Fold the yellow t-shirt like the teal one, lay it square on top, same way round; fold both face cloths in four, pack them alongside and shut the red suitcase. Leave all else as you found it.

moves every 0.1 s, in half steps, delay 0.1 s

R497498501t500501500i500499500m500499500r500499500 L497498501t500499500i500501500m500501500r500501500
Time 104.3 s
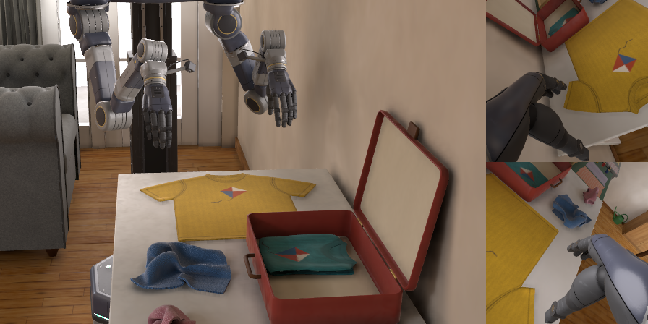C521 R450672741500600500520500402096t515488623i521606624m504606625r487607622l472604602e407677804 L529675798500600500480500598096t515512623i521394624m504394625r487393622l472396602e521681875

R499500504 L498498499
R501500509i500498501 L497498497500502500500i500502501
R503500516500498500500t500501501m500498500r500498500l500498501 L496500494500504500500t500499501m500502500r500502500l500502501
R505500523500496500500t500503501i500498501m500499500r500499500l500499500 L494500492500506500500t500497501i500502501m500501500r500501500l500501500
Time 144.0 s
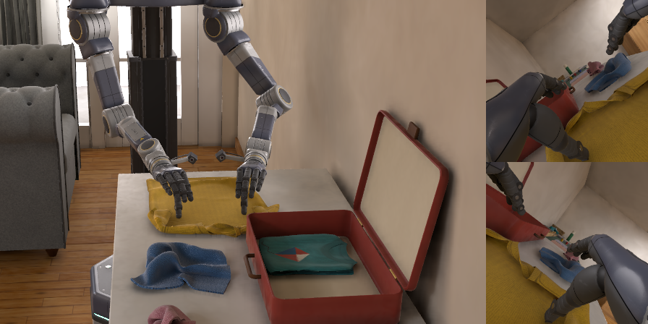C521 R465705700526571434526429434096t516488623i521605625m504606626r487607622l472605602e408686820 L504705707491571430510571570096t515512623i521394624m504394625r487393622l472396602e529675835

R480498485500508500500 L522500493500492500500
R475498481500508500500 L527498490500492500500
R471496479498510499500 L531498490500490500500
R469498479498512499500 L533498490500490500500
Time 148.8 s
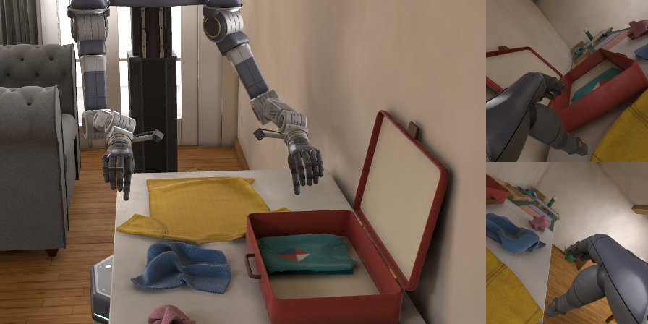C521 R430693699507583445511445417087t515498626i521599626m504602625r487601622l472600604e392688817 L540693711506583445491555583087t515502625i521400626m504399625r487400622l472399604e524679837

R508498562516496503500t500500499m500495500r500496500l500498501 L475498553516506501500t500493501i500506501m500502500r500505500l500504502
R510498563516496503500t500497498m500495500r500496500l500496502 L475498553517504500500t500504499i500499499m500503500r500502500l500502501
R510498563516496503500t500500499i500500498m500495500l500495502 L473498554517504500500t500500499i500502499m500506500r500504500l500504502
R509500565518496504500t500503499i500497498m500496500r500496500 L474498557516506501500m500505500
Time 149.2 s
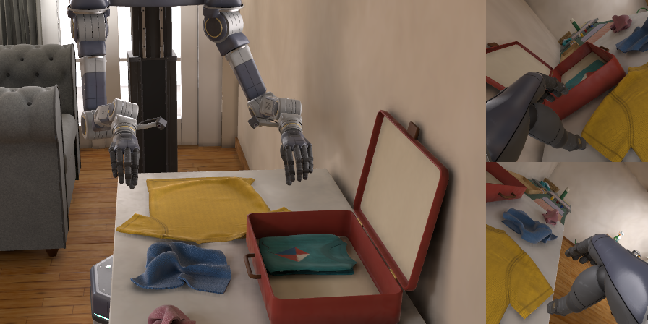C521 R433693713506589456515455412082t515499625i521596627m504595625r487596622l472595607e391690822 L535693723505590456493544589082t515500625i521404626m504403625r487404622l472404606e522682843

R509500567518494504500t500507501i500503499m500498500r500498500l500499500 L473500558516506501500t500499499i500503499m500505500r500504500l500504502
R509500567516494503500t500503500i500503499m500497500r500498500l500498501 L473500558517504500500t500497499i500505500m500505500r500504500
R509500567516496503500t500505500i500497500m500495500r500496500l500496502 L473498558517504500500t500496500i500506500m500505500r500504500l500504502
R509500567516496503500t500502500i500490500 L473500560516506501500t500495500i500506500m500505500r500504500
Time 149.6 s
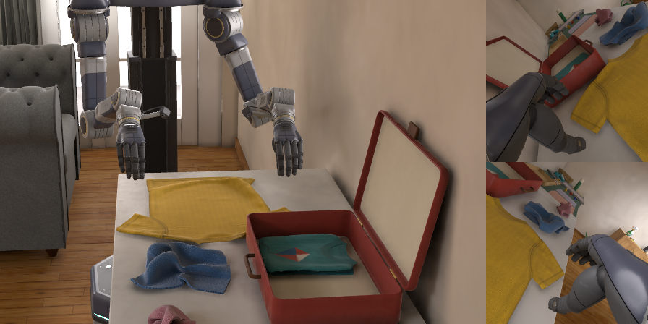C521 R435693728505594467519467408074t515504625i521595626m504591625r487593622l472593608e390691827 L529693737503594467497533594073t515497624i521410625m504409625r487409622l472408608e519685848

R508500568516496503500t500503500i500490500m500495500r500496500l500494501 L472502562516506501500t500492500i500504500m500502500r500506500l501505501
R509502571518496504500t500504500i500497500m500495500r500496500 L471502564517504500500t501480499i500510500m500505500l500503500
R507504572518496504500t500503500i500498500m500495500r500496500l500496500 L473502567517504500500t500496500i500505500m500505500r500504500l500502500e488508523
R507504572516494501500t500503500i500497500m500495500r500496500l500498500 L472502569518504502500t500499500m500505500r500503500l499499499
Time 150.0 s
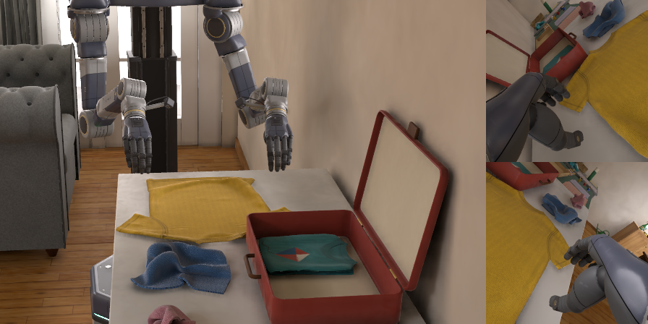C521 R437694744503598479523479405063t515508625i521587626m504585625r487587622l472586609e389692831 L523694751502598479500521598052t516483624i521419625m504414625r487415622l473416611e514687854

R506504574516494501500t500503500i500493500m500495500r500496500l500496500 L472504569518506502500t499502500i500502500m500505500r500505500l499498499
R506504574518496504500t500503500i500498500m500496500r500495500 L469504570517506500500t500499500m500505500l499497498
R506506574518496504500t500504500i500497500m500495500r500495500l500495500 L471506570517504500500t500494500i500504500m500501500r500505500l499503498
R506506568514496503500t500504500i500496500m500497500r500495500l500497500 L473506565515504501500t500498500m500503500l499495498
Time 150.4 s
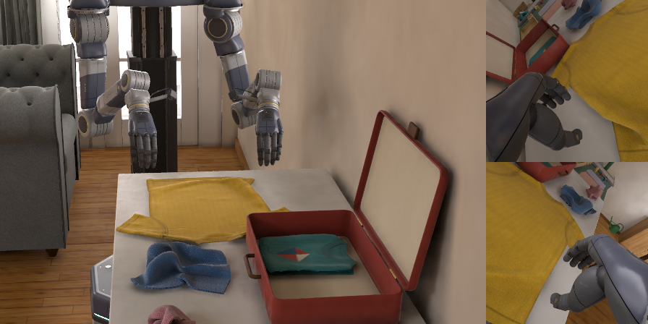C521 R438695759502600490526490404056t515511625i521583626m504580626r488583622l472582609e387692834 L518695765501600490503510599051t515486624i521420625m504419625r488419622l473418611e510689858

R504506561512496502500t500504500m500497500r500495500l500497500 L476506557513504500500t500494500i500503500m500502500r500503500l500503498
R503504547509498503500t500504500i500495500 L482504545510504501500t501486498i500508499m500505499l500502499
R501502532508498503500i500498499 L487502531508502501500t500499500i500501500m499500500
R501502515t500511499i500494499m500497499 L492502516t500504500m500502500
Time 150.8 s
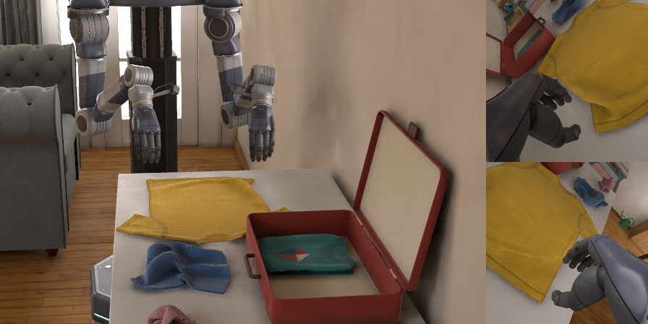C521 R439696771500600498528498404047t515515625i521578626m504577625r488577622l472579609e385692838 L514696777500600498505502600036t516476624i521426625m504423625r488423622l473420609e501691862

R500500506t500501500i500499500m500500499
Rm500501500
hold
L499498502
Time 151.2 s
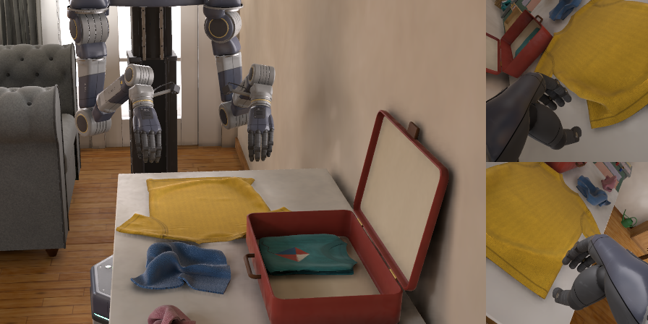C521 R439696772500600500529500404044t515517625i521576626m504577625r488577622l472579609e385692838 L513696778500600500506500600044t515483624i521424625m504424625r488423622l473421609e500692862

hold
R500500500
L501500503
R500500500
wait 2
Rt500501500m500499500r500499500l500499500 L497498501t500499500r500501500l500501500
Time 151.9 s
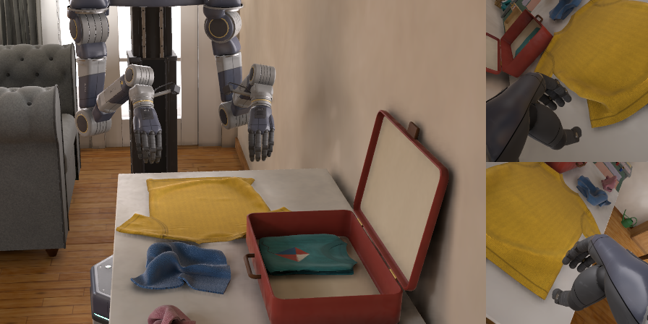C521 R440697772500600500529500404044t515517625i521576626m504577625r488577622l472579609e385692838 L513697778500600500505500600044t515483624i521424625m504424625r488423622l473421609e499692862

R499502502t500503500i500498500m500497500r500497500l500497500 L495500502t500494500i500503500m500501500r500503500l500503500
R499504502500502500500t500506499i500496499m500499500 L492502504t500497500m500503500
R499504504500504500500t500503500i500496500m500497500r500496500l500497500 L492504504t500493499i500504500m500502500r500505500l500505500
R499506504t500506499i500496500r500497500l500497500 L492508506t500499500m500502500l500503500
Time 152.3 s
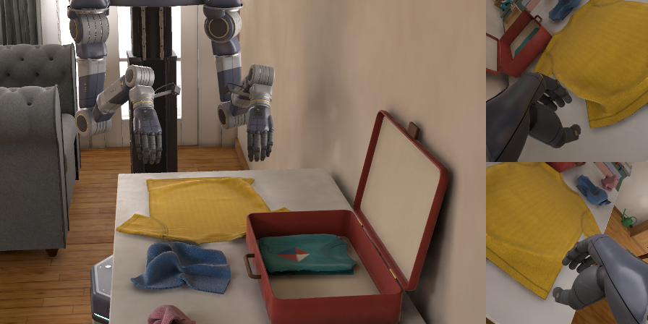C521 R440697772500600500527500404037t515522624i521572625m504575625r488574622l472576609e385692838 L512697778500600500505500600037t515478624i521427625m504426625r488426622l473424609e498692863

R499510502500502500500t501514497i500492499m500495499r500495500l500495500 L490510505t500496500i500502500r500505500l500505500
R497514501500504500500t500503500i500497500m500495500 L490512505t501486497i500508498m500504499
R499514504t500505499i500496499m500497499r500495500l500495500 L492514506t500497500i500504500m500504500r500505500l500505500
R499516504500504500500t499496502i501499501m500498501 L494514506t500499501i500503501m500504501
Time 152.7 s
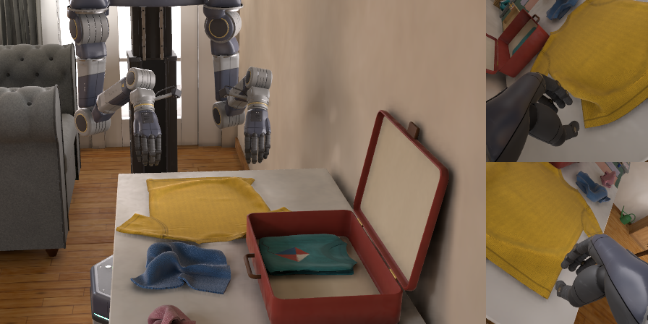C521 R440700772500600500525500403025t516529623i520567625m504570625r488569622l472571609e384692840 L511700779500600500506500600025t516470623i521432624m504428624r488431622l472429609e494692864

R499516502t499500500i500499500m500499500r500495500l500495500 L494516504t499502502i500501501m500503501r500505500l500505500
R499516502500502500500t501511497i500493498m500496499 L494518504i500504500m500504500
R499518502500504500500t500503500i500495500m500495500r500495500l501495500 L494518504t500496500i500506500m500505500r500505500l500505500
R499520502 L494518504t500496500m500505500
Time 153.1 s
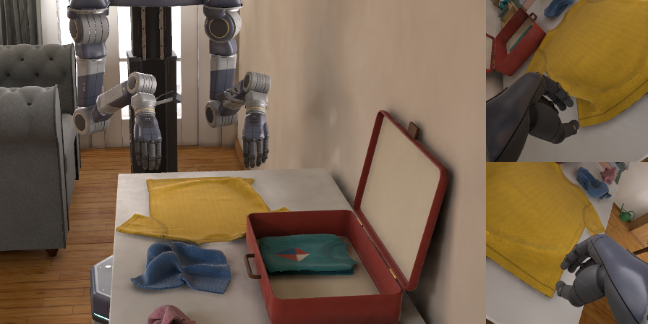C521 R440704772500600500523500403014t516535622i521562624m504566624r488564622l472565609e383692842 L509704780500600500506500600021t515470624i521436625m504434625r488437622l472435609e486692866

R499520502499504497500t499497502m500497501r500495500l500495500 L494520504t500496500i500505500m500505500r500504500l500505500
R499520504t500501501i500497500m500495500l500497500 L495520502t500496500i500504500m500505500l500503500
R499522504500502500500m500495500 L495522502t500498500i500502500m500503500
R499524502t500503500i500499500m500498500 L497524503t501491497i500505498m500502499
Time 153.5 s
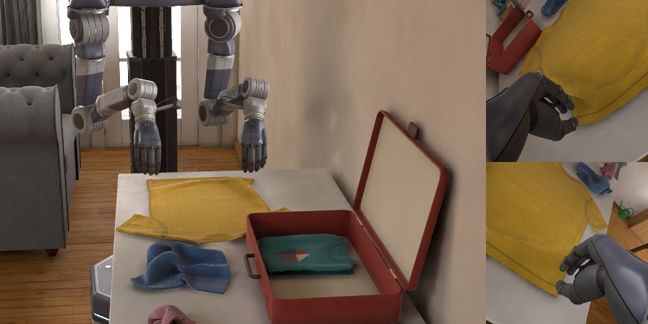C521 R440709773500600500521500402013t515533624i521559625m504561625r488559622l472561609e381692845 L508709780500600500506500600011t515466624i521441626m504439625r488440622l472439609e481692867

R499526502t500509497i500495498m500498499 L499526504t500499500i500501500m500502500
R497526501t500502500i500499500m500499500 L499526502t500495498i500503499m500502499
R497524501t500505499i500498500m500498500 L499524502t500492497i500505498m500503499
R499518502t501509497i500496499m500497499 L497518501t501487496i500507498m500503499
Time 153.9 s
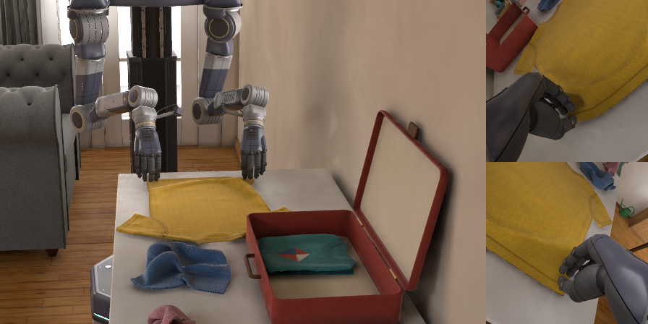C521 R440715773500600500521500402006t515537623i521557625m504559625r488559622l473561609e379692847 L508715781500600500505500600001t516460622i521445624m504442624r488441622l472439609e476691868

R499512502t500497501i500501500m500501500r500499500l500499500 L497512501t501492497r500506500l500505500
R499506502t499495502i500502501m500500501r500500499l500499500 L499506502t501495499
Rm500501501l500501500 Lt499509503i500495501m500498501r500500499l500499500
Ri500503501r500501500l500501500 Li500494502m499497502
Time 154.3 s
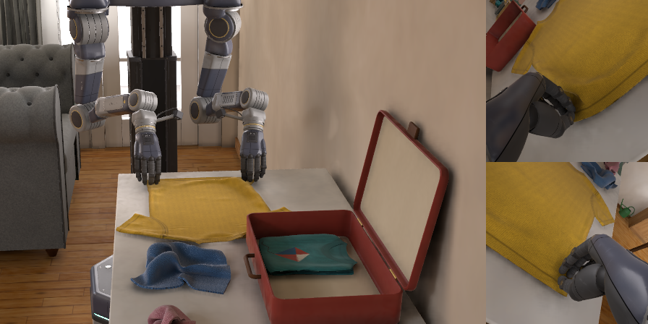C521 R440716773500600500521500402003t515539623i521556625m504557625r488558621l472560609e379692848 L508716780500600499505500600000t516456622i521446624m504444624r488446622l472443609e475691868

Rt500495501i500504501m500502501 Li500494502r500496500
Rt500494501 Lt500506502i500494502
Lt500505501i500494501m500497501
Rt499494501m499502501 Lt500505501
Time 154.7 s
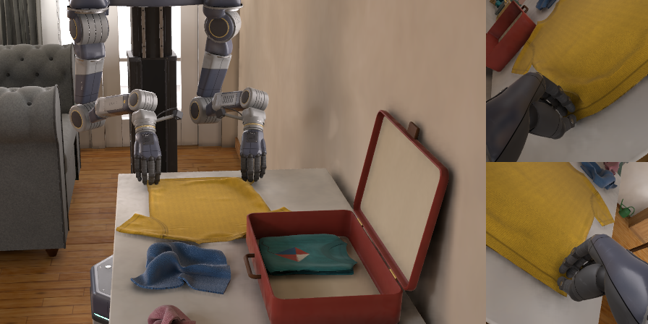C521 R440716773501600500521499402005t515537624i521557625m504557625r488559622l472561609e379692848 L508716781500600499505501600004t515462624i521443625m504443625r488441622l472439609e475691868

Ri500504501 L501504503t500506501i501494501
R499504504500502500500t499494502m499503501 L502504507502498501500i501494502m500497502
R500504506i501504501 L504504512502494501500t500507502
R499504508t500495502 L505504515502492501500t500504501i500496501m500498501r500502500l501503500e471494498
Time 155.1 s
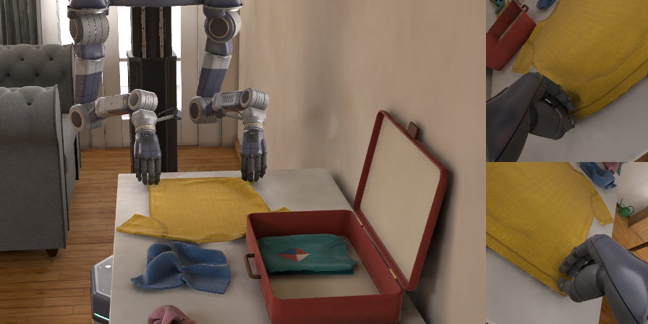C521 R440716773501600499520499402007t515536624i521559625m503558625r488559622l472561609e379692848 L508716781500600500504500600010t515466624i521440626m504441626r488441622l472439609e474691868

R499504510501502503500m500502501 L508504520500492500500t500495499i500502499m500502499r500505500l501505500e466492499
R498504512502504501500t500494501i500502501 L507506522502492501500t501490497i499506498m500504498e470492502
R497504514m501501501 L505504521502490501500t500499500i500503500m500501500r500498500l500498500e471492503
R499506516500502500500i500501501 L507504522503490499500
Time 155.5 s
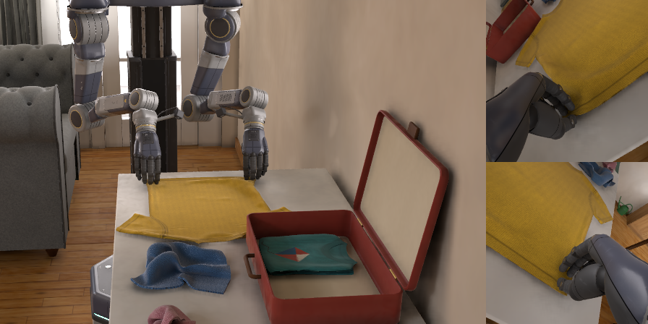C521 R439716774501600500518499402010t515535624i521560626m504559626r488559622l472561609e378691849 L510716785500600500497500600002t516460623i521443625m504443624r488445622l473443609e467689868

R498506518t500494501 L505502521501492498500
R498506518501502503500i500499500 L505504523500494500500
R497506520502504501500t500496501m500499500 L503504522502496501500l500499500
R497506522502504501500 L503504522502496501500
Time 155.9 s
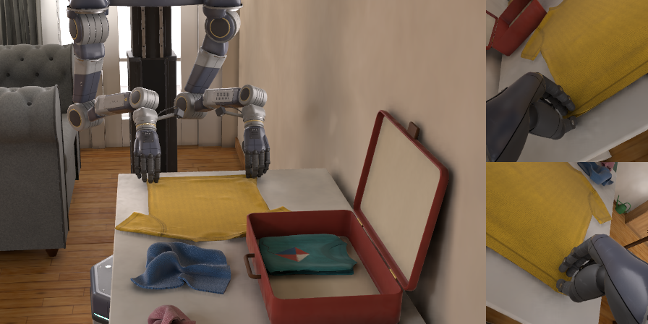C521 R439716777501600499516499401010t515534625i521559626m504559626r488559622l472561609e377691851 L511716789500600499492501600008t515465624i521442626m504442625r488441622l472440609e462687869

R496506524502504501500 L501504522502496501500
R496506524502504501500i500500499 L501504522503496499500
R496506524t500497501 L502504520503496499500
R497506522501502503500 L500504517
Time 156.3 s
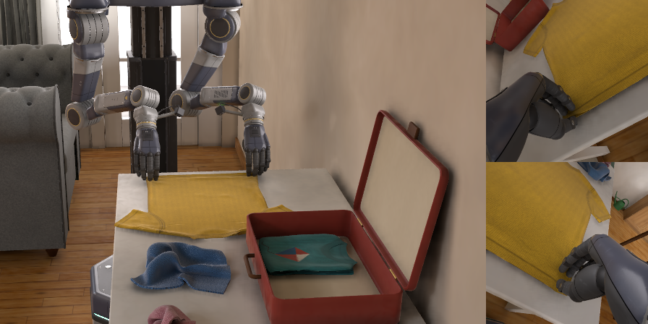C521 R438716782501600499513499401009t515534625i521559625m504558626r488559622l472561609e375690853 L511716793500600500489500599008t515465624i521441626m504442625r488441622l472439609e457685869

R498506518t500497501m499500500 L499504515502498501500
R499506515502502501500t500497501i500499500 L500504511i499501500
hold
Rm500500499
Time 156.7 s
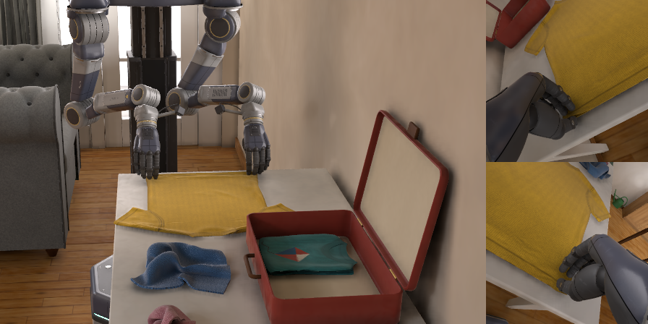C521 R438716784500600500512500401008t515536625i521558625m504558625r488559622l472561609e374690853 L511716795500600500489500599008t515465624i520442626m504442625r488441622l472439609e456684870

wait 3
R499498504m500500501 L501498504i501500499
R499492504 L501490504
R501480503t500497500 L501480503
R501468503t500500499 L500470500i500499500
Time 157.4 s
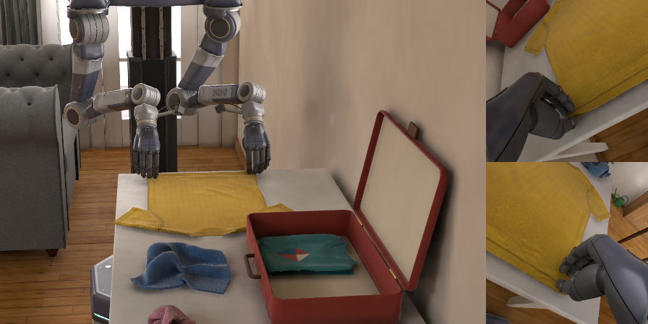C521 R438715784500600500512500401010t515533625i521558625m504558625r488559622l472561609e374690853 L511715795500600501488499599008t515465624i521443625m504442625r488441622l472439609e456685870

R499462502t500502499 L500462500
R499460502t500503499 L499458502i500500501e518508491
R499462502t500502500 L499462502e518508491
R499468502 L499468502e523510495
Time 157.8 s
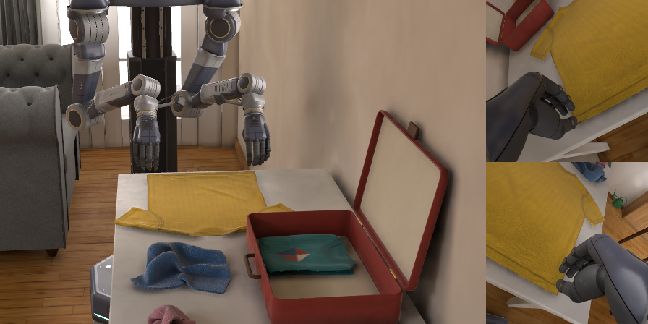C521 R438706784500600500512500401009t515534624i521558625m504558626r488559622l472561609e377691849 L511706795500600500488500599008t515465624i521442625m504442625r488441622l472439609e461687868

R499474502 L499474502
R499482502 L499482502
R499490502 L499490502
hold
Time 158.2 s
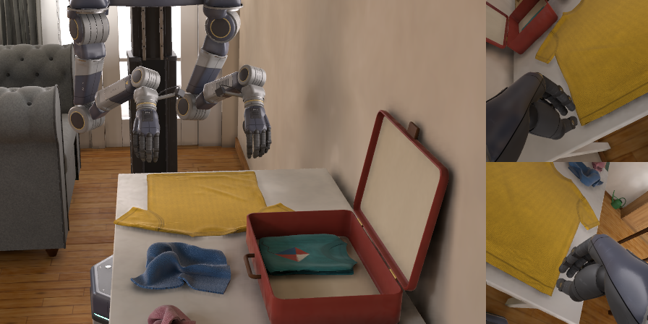C521 R438702784500600500512500401008t515535625i521558625m504558626r488559622l472561609e379692846 L511702795500600501488499599008t515465624i521442626m504442625r488441622l472439609e465688868

hold
hold
B499498502
B497491509
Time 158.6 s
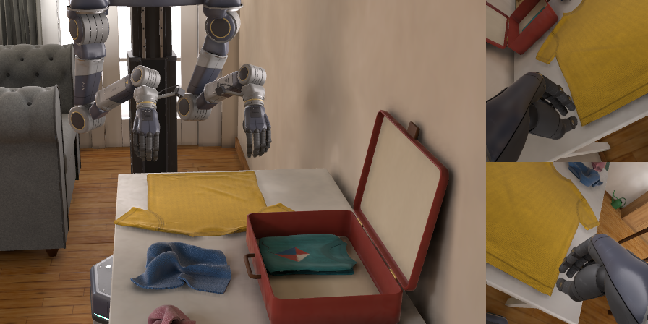C521 R438701784500600500512500401008t515535625i521558625m504558626r488559622l472561609e379692846 L511701795500600501488499599008t515465624i521442626m504442625r488441622l472439609e465688868

B495482520
B493472530
B490463539
B488454547
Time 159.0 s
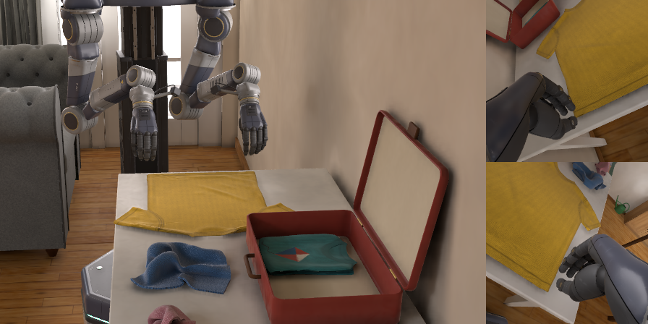C521 R434702786500600500520500402008t515535625i521558625m504558626r488559622l472561609e369692842 L506702803500600501480499598008t515465624i521442626m504442625r488441622l472439609e453688871

B487448554
B486443560
B486439564
B485436567
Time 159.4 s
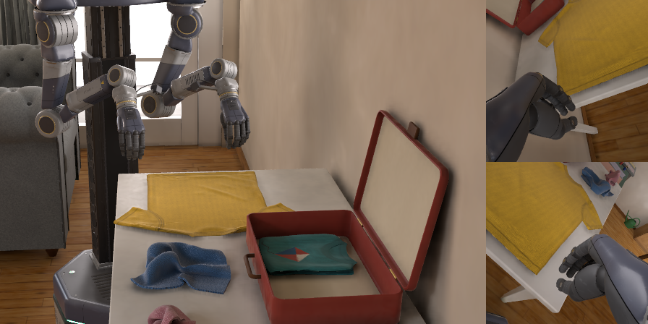C521 R425701787500600500535500406008t515535625i521558625m504558626r488559622l472561609e355692835 L493701815500600500465500594008t515465624i521442626m504442625r488441622l472439609e434688874

L498500499 B485435568
R498500499 B485435568
B486437566
B486441563
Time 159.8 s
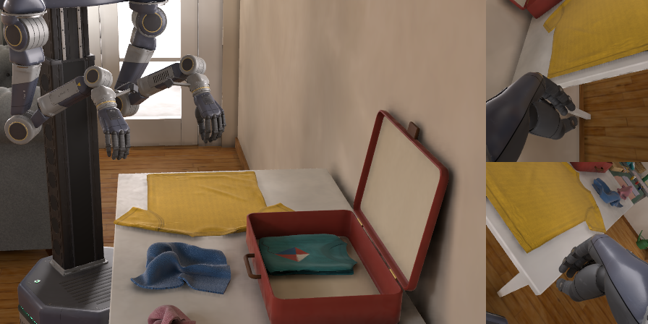C521 R411701786500600500556500417008t515535625i521558625m504558626r488559622l472561609e330692814 L471701830500600500444500583008t515465624i521442626m504442625r488441622l472439609e396688873

B487446557
B488452551
B489459544
B491467535
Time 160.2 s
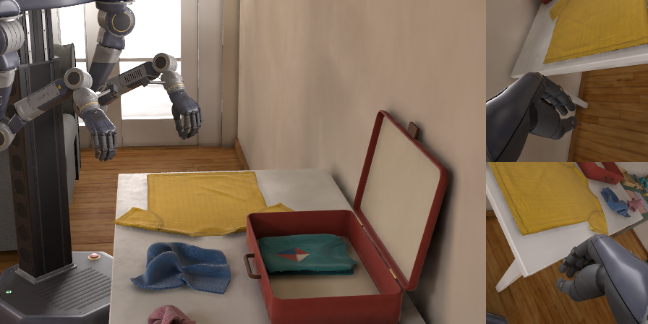C521 R402702784500600500569500427008t515535625i521558625m504558626r488559622l472561609e318692798 L454701836500600501431500573008t515465624i521442626m504442625r488441622l472439609e374688867

B494476525
B496486515
B498494507
B501495505
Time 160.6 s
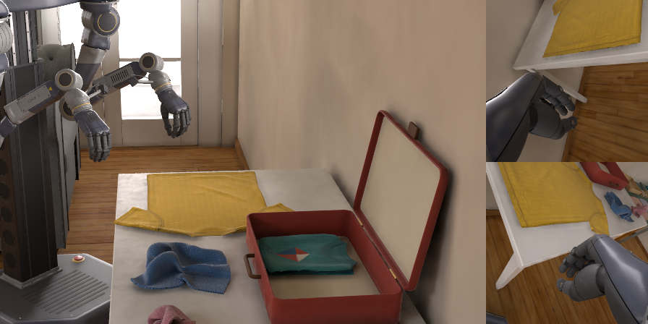C521 R399702783500600500572500431008t515535625i521558625m504558626r488559622l472561609e314692793 L449701838500600501428500569008t515465624i521442626m504442625r488441622l472439609e367688865

B505489511
B508480520
B511471528
B514463535
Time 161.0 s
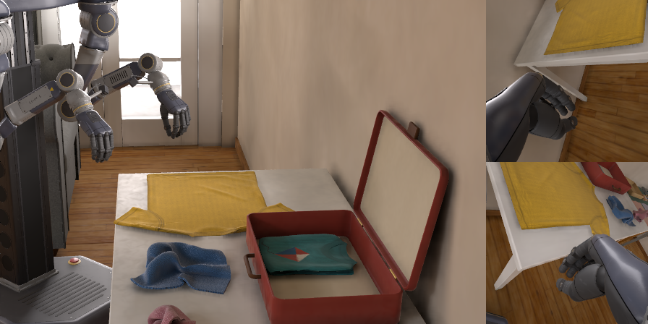C521 R401701779500600500576500435008t515535625i521558625m504558626r488559622l472561609e315692783 L447702836500600500424500565008t515465624i521442626m504442625r488441622l472439609e363688858

B517457542
B520452548
B522447553
B524443557
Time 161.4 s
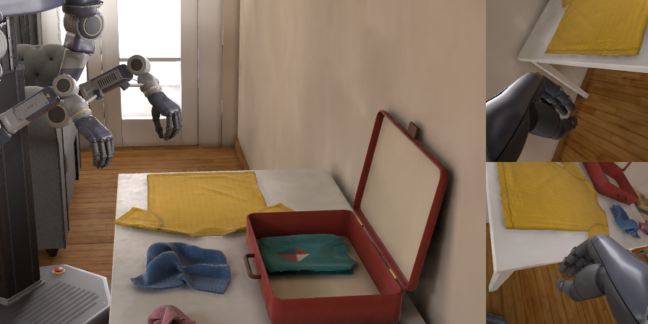C521 R403701768500600500583500445008t515535625i521558625m504558626r488559622l472561609e317692765 L442701831500600500417500555008t515465624i521442626m504442625r488441622l472439609e358688845

B526440560
B527438562
B527437563
B527437563
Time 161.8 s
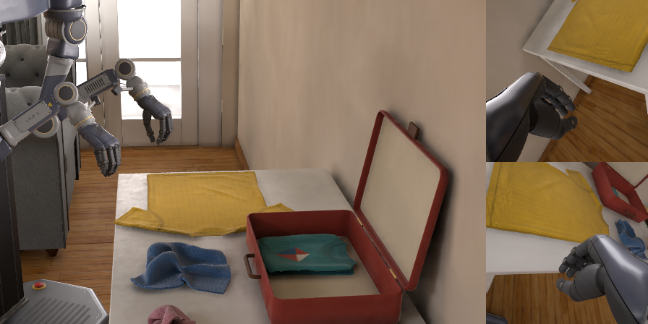C521 R411702750500600500593500464008t515535625i521558625m504558626r488559622l472561609e329692727 L436701820500600500407500536008t515465624i521442626m504442625r488441622l472439609e350688813

B526438562
B526440561
B524443558
B522447553
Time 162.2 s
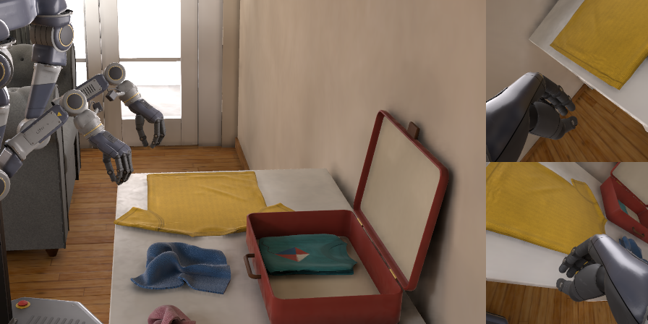C521 R420702738500600500598500480008t515535625i521558625m504558626r488559622l472561609e340692705 L432701811500600500402500520008t515465624i521442626m504442625r488441622l472439609e349688793

B520452548
B518457543
B515463536
B511470529
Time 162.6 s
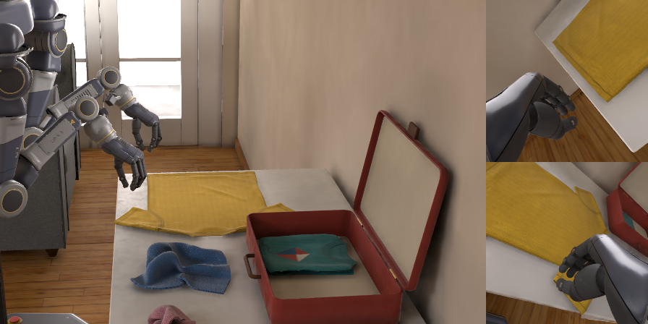C521 R429702729500600500600500494008t515535625i521558625m504558626r488559622l472561609e356692683 L431701802499600500400499506008t515465624i521442626m504442625r488441622l472439609e351688772

B508478522
B505487514
B502495506
hold
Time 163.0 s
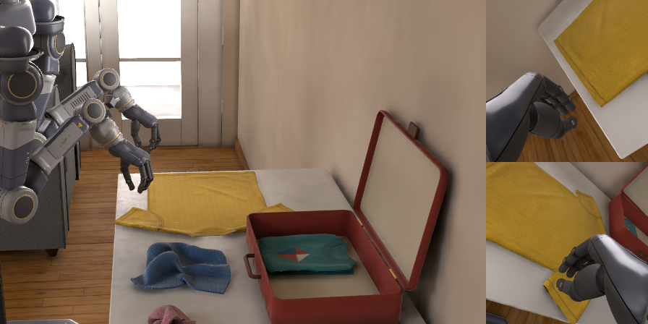C521 R433702725500600500600500500008t515535625i521558625m504558626r488559622l472561609e364692674 L431701799499600500400499500008t515465624i521442626m504442625r488441622l472439609e353688762

hold
hold
hold
R513498498500498500500i500501500m500501500 L508498496i500499500r500499500
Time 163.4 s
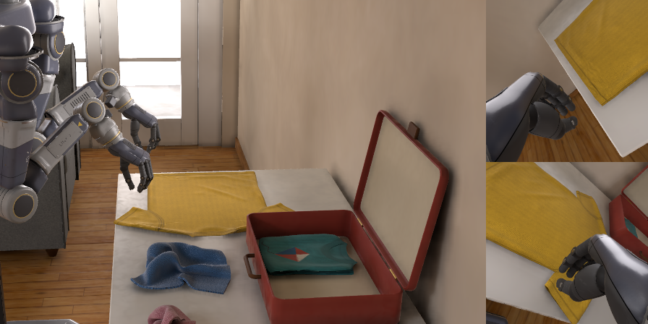C521 R433702726500600500600500500008t515535625i521558625m504558626r488559622l472561609e364692674 L431701800499600500400499500008t515465624i521442626m504442625r488441622l472439609e353688762

R528496499500496500500t500498500i500502500m500502500r500502500l500501500 L518496498500498500500t500502500i500498500m500498500r500498500l500499500
R545492499500494500500 L530496498
R558492497500492500500t500497500i500503500m500503500r500503500l500503500 L540496495500498500500t500503500i500497500m500497500r500498500l500497500
R571492497500490500500 L549494494500496500500
